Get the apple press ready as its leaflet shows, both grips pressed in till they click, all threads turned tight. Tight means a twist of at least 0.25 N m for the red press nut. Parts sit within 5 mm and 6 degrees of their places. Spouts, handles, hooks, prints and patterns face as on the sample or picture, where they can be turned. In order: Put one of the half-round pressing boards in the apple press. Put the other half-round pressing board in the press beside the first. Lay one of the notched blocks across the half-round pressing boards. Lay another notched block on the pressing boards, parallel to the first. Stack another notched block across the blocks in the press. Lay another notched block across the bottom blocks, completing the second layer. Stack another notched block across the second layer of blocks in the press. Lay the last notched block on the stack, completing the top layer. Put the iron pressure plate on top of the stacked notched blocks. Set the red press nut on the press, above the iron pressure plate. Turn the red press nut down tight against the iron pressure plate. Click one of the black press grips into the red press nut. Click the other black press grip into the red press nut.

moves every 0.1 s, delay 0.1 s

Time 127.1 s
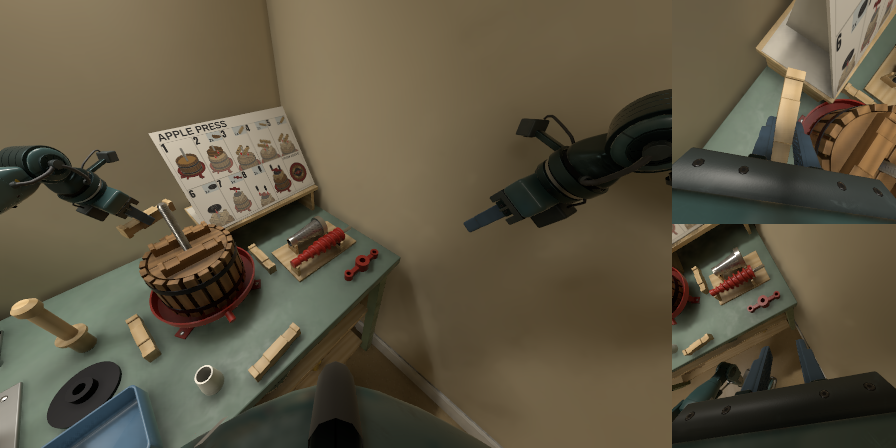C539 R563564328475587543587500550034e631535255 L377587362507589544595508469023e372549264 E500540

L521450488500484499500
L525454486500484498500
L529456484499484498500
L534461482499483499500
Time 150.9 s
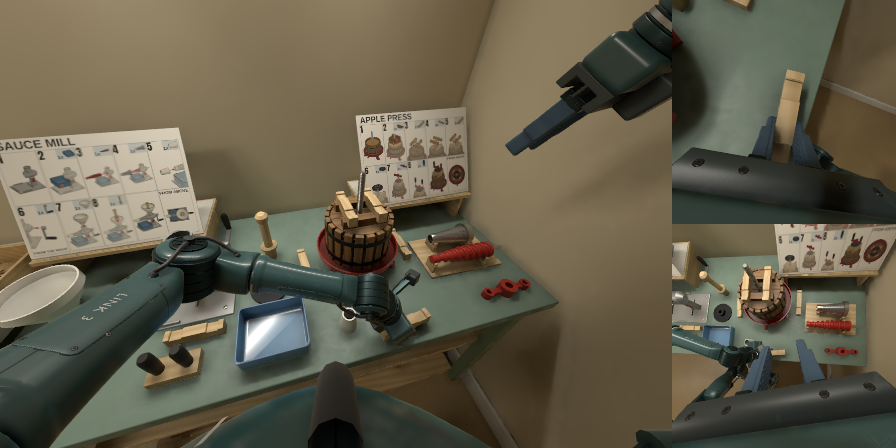C539 R565529329475587543587500549034e626524264 L541633317546587519538500408023e443568306 E500540

L494464514500501500500
L492458519500502500500
L489454522500503500500
L488451524500503500500
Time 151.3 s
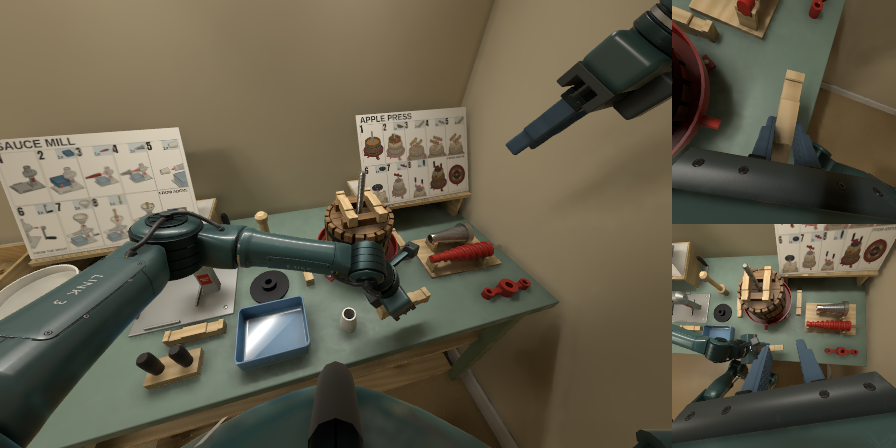C539 R565529329475587543587500549034e626524264 L538617323546587518536500407023e439558308 E500540

L487451527500503500500
L487452529500503500500
L486454531500503500500
L485455533501503500500
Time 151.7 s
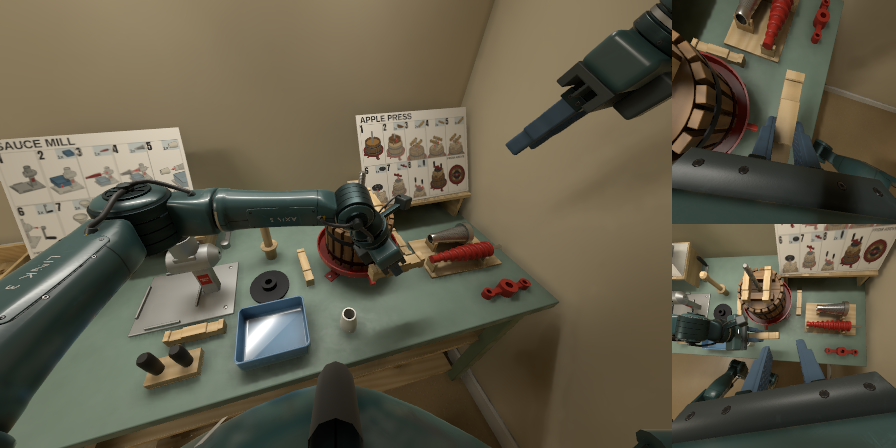C539 R565529329475587543587500549034e626524264 L533599333547587516533500405023e433547310 E500540

L484457535501503500500
L484461536500503500500
L482465540500503500500
L481471542500503500500
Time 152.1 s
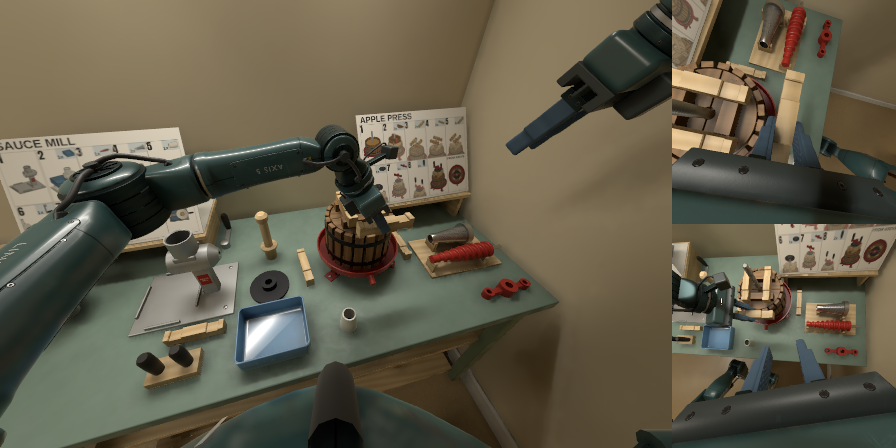C539 R565529329475587543587500549034e626524264 L525579349548587513528499404023e431540310 E500540

L482485539
L485498533501501500500
L490510523501501500500
L494514513
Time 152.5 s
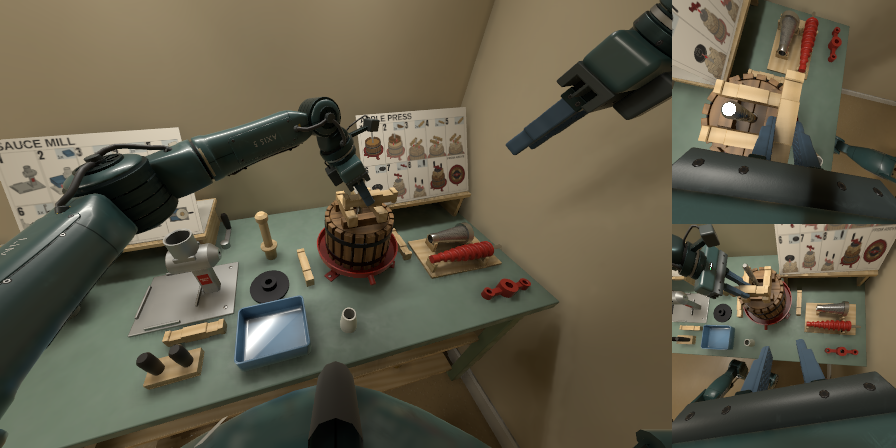C539 R565529329476587543587500549034e626524264 L518574364549587512525499403023e434538310 E500540

L498511504
hold
hold
hold
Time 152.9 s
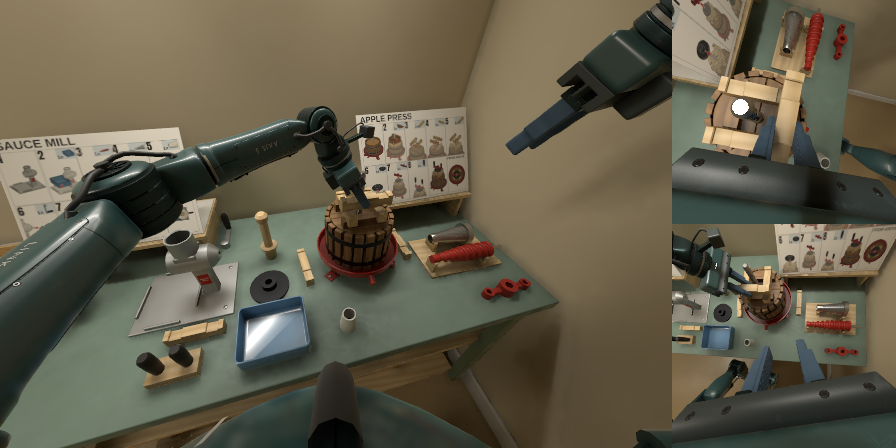C539 R565529329475587543587500549034e626524264 L517578366548587512525500403023e434540310 E500540

L500502502
L500505503
L500506502
L500506501
L500507501
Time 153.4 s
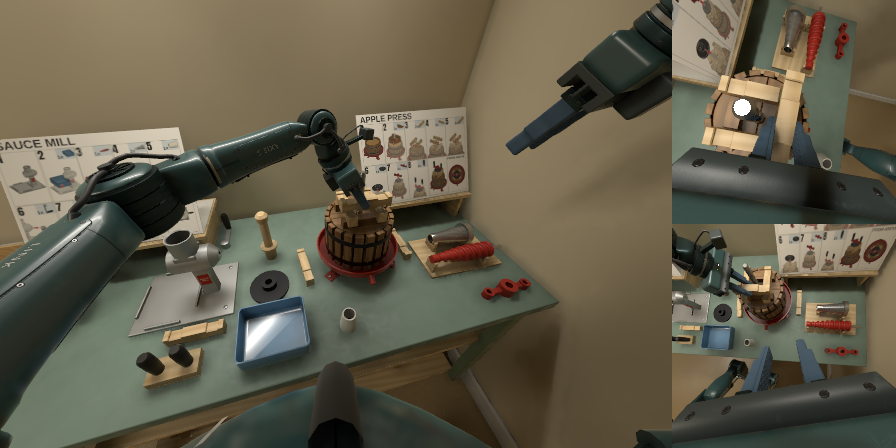C539 R565529329475587543587500549034e626524264 L517579367548587512525500403023e435541310 E500540

L500509500
L501510500
L500509500
L500505500
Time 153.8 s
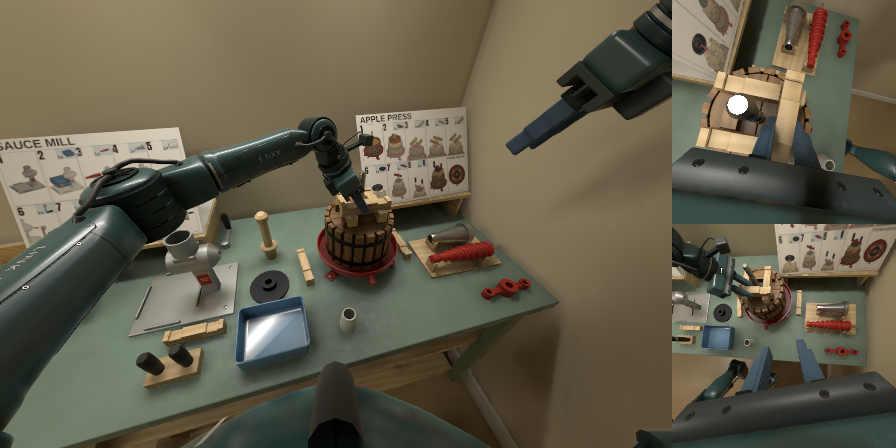C539 R565529329475587543587500549034e626524264 L517583367548587512525500403023e435542310 E500540

hold
hold
L500502500500500500510
L500502500500500500508
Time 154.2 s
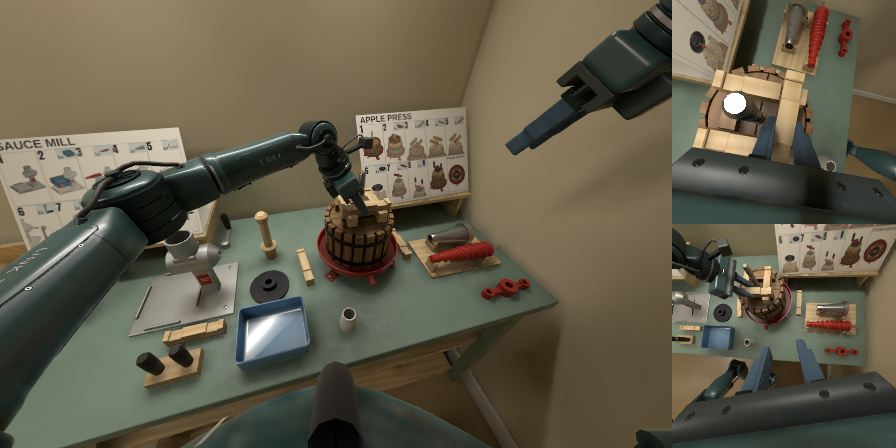C539 R565529329475587543587500549034e626524264 L517584367548587512525500403023e435543310 E500540

hold
hold
L498495499
L495488499
L492482498
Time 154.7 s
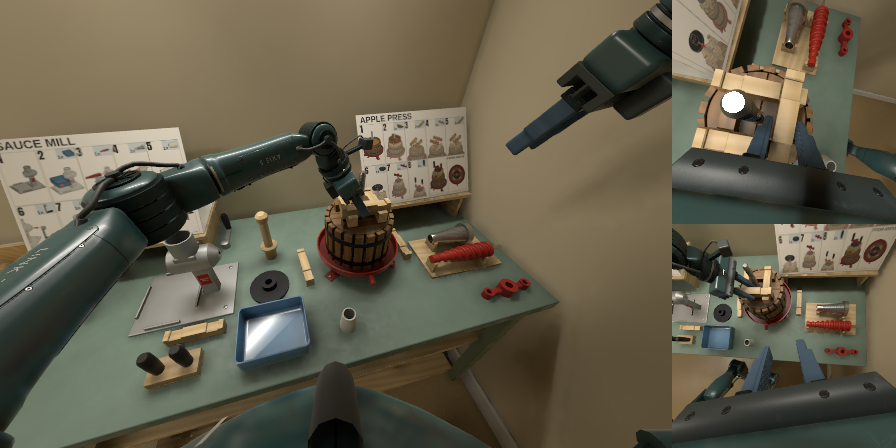C539 R565529329475587543587500549034e626524264 L517584367548587512525500403031e435543310 E500540

L490480498
L489478497
L486475495500499500500
L480469492500496500529
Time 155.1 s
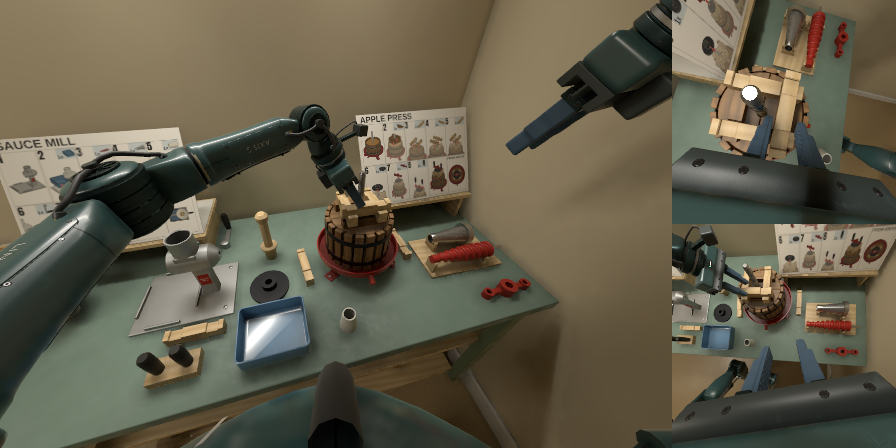C539 R565529329475587543587500549034e626524264 L513576366549587512525500403031e431539310 E500540

L475464490499492500500
L471458489499490500500
L469456489500488500500
L468454488500487500500e472474486
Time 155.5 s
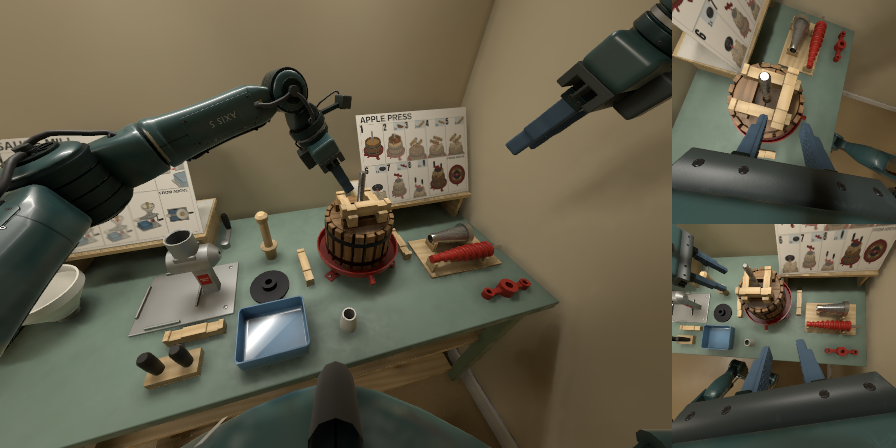C539 R565529329475587543587500549034e626524264 L503561362547587517534500406050e421532307 E500540

L468454488500488501500e476473485
L468454488500488501500
L468455488500487500500
L467456488500487500500
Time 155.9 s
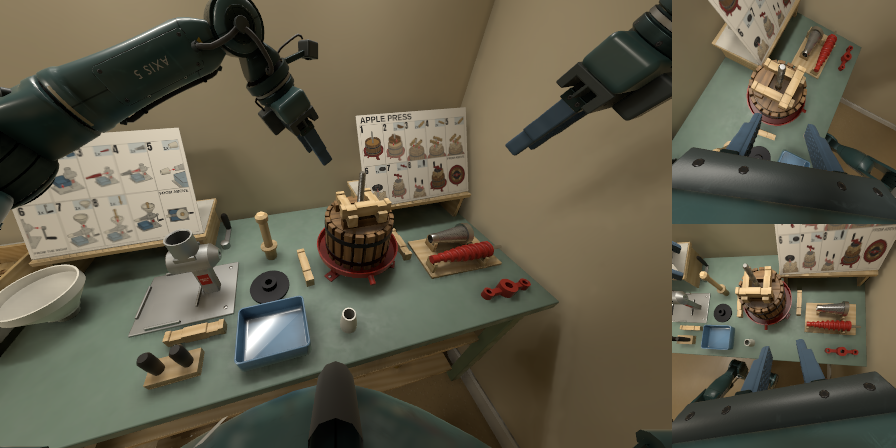C539 R565529329475587543587500549034e626524264 L490541357543586526551500414060e410521301 E500540

L467455487500488500500
L467456487499489500500
L468459488499490501500
L473468490500492501500
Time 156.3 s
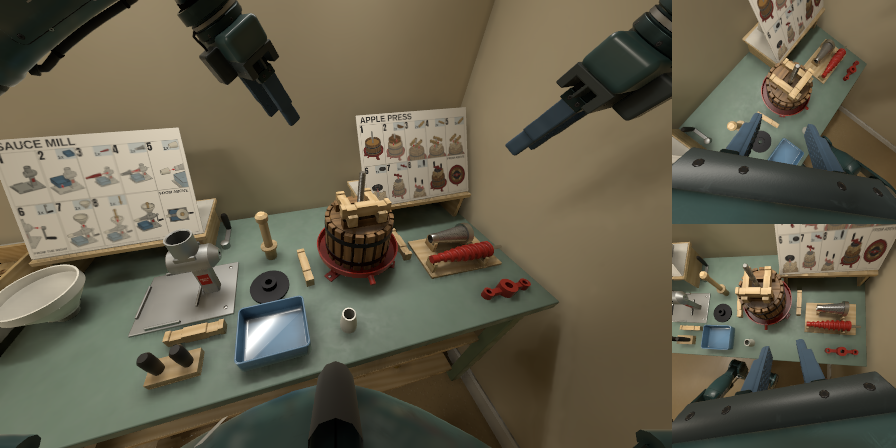C539 R565529329475587543587500549034e626524264 L476522351538586533565500424060e403513294 E500540

L480478492
L488489495
L495496498
hold
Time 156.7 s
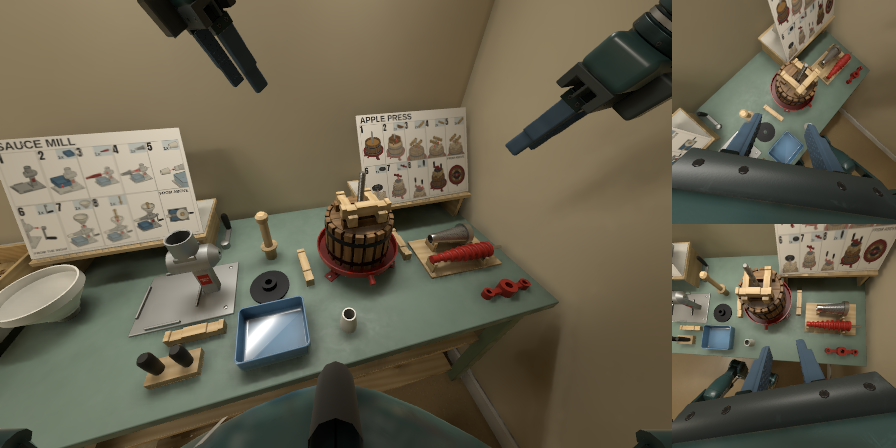C539 R565529329475587543587500549034e626524264 L467512348535587536571500429060e400509290 E500540

L500500500
hold
B500500503
B500500514
B500500529
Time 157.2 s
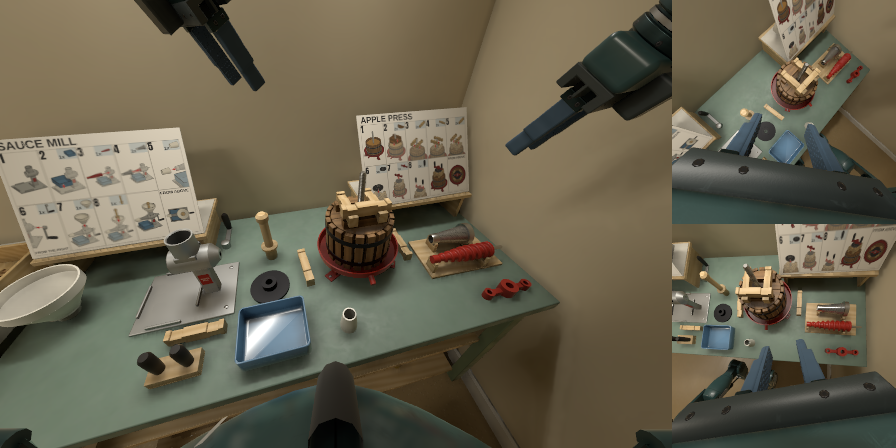C539 R565529329475587543587500549034e626524263 L466512347535587535571500429060e400509290 E500540

B500501544
B500501555
B500501565
B499501571
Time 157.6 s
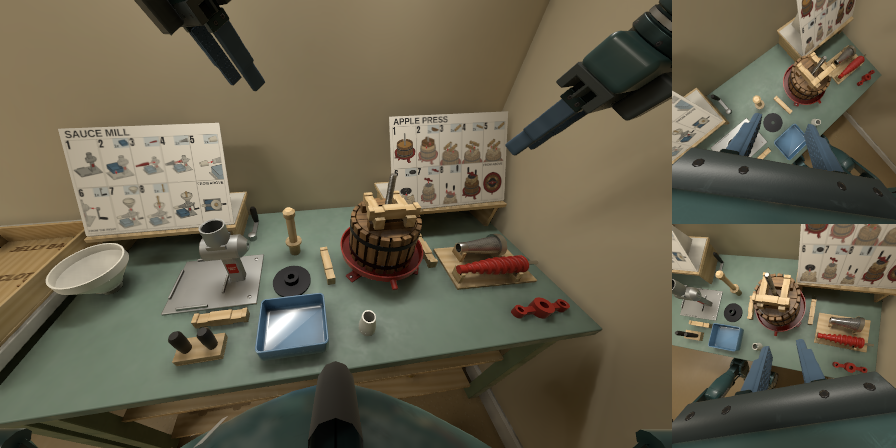C539 R565529329475587543587500549034e627524261 L466512348535587536571500429060e402509292 E500540

B499501575
B500501573
B500501569
B500501562
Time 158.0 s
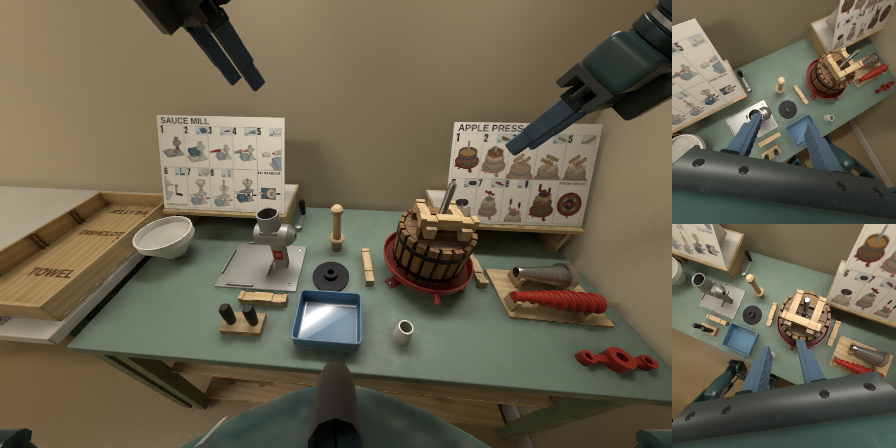C539 R565529329476587543587500549034e628524261 L466512348535587536571500429060e402509292 E500540

B499500552
B500500539
B500500525
hold
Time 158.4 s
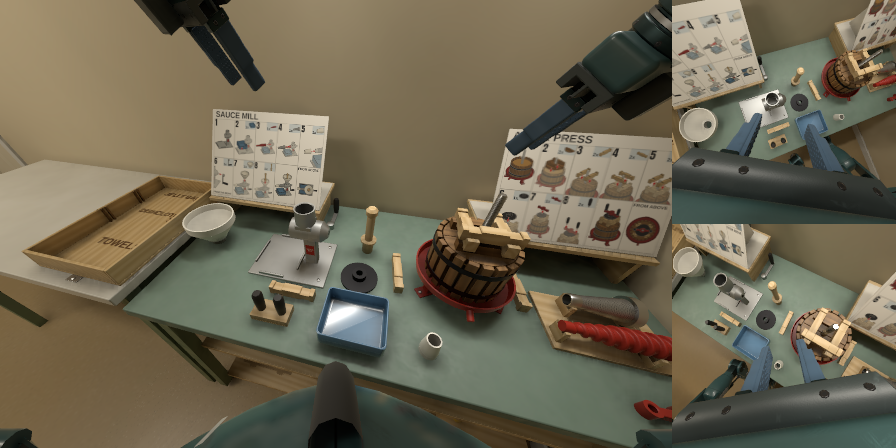C539 R565529329476587543587500549034e627524263 L466512348535587536571500429060e401509291 E500540

hold
hold
hold
hold
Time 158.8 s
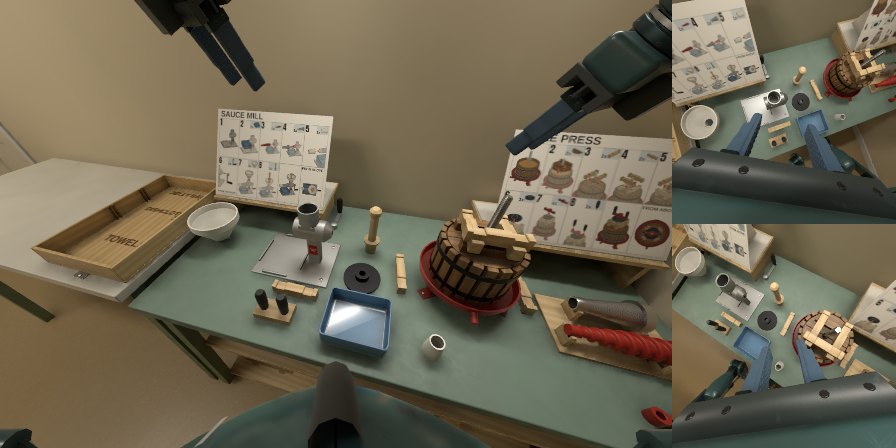C539 R565529329475587543587500549034e626524264 L466512348535587535571500429060e400509290 E500540

R492505501
R484512502500499500500
R475521504500498500500
R469528505500496500500
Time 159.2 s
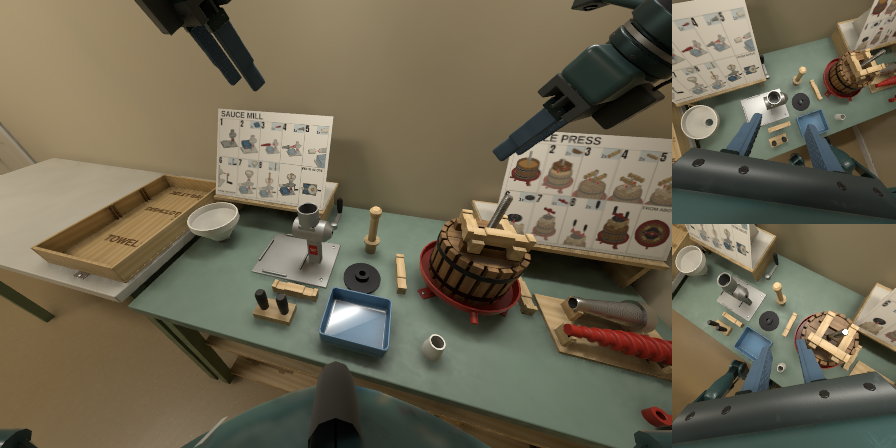C539 R562532329475587543587500550034e626524265 L466512348535587536571500429060e400509290 E500540

R464534506500493500500
R462538505500491500500
R461539505500489500500
R461539505500489500500
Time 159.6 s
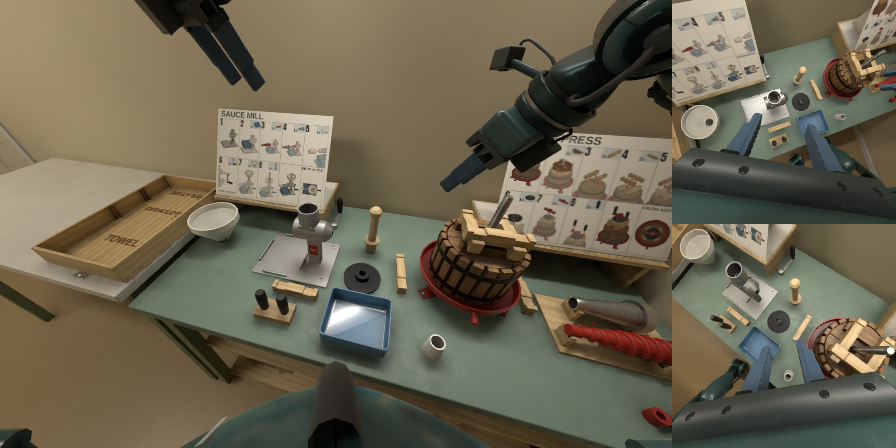C539 R546547331471587540581500559034e623526272 L466512348535587535571500429060e400509290 E500540

R461539505500489500500e486508522
R462539505500489501500e484509522
R462539505501489501500e482511523
R462540505501489500500
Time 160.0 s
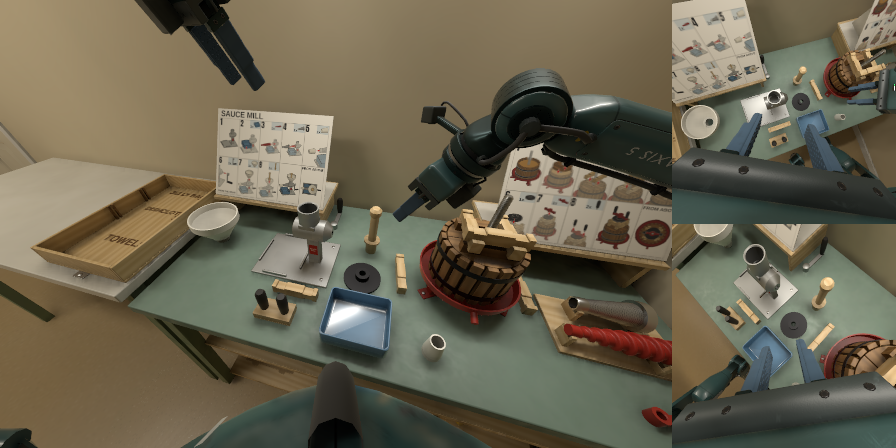C539 R529564333465587534570500571034e617530282 L466512348535587535571500429060e400509290 E500540

R462540505500489500500
R463539505500489500500
R463540505500489500500
R463540505500489500500
